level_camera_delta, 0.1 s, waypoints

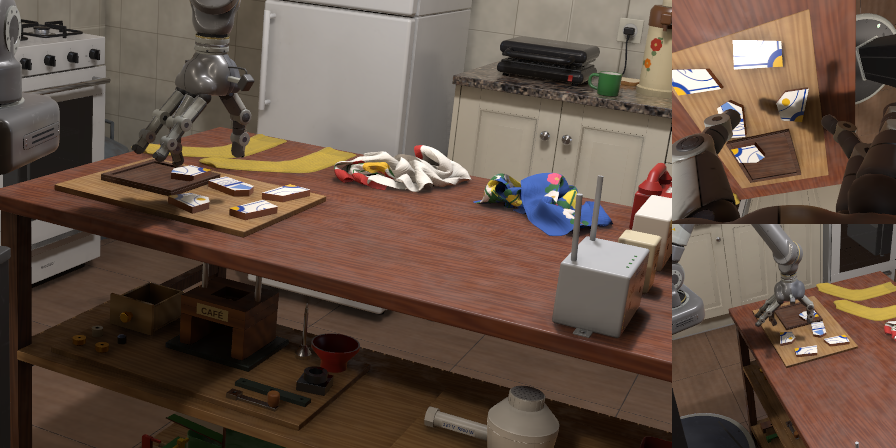R -194 442 1816, 0 100 0, -70 0 -71, 113, tips 0 -73 176, 30 125 157, 0 64 178, -30 125 157. Camera 560, 2 30 96, 100 -8 0

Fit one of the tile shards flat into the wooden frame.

R477546498500487501476t500510499i500500500m500484500r500500500
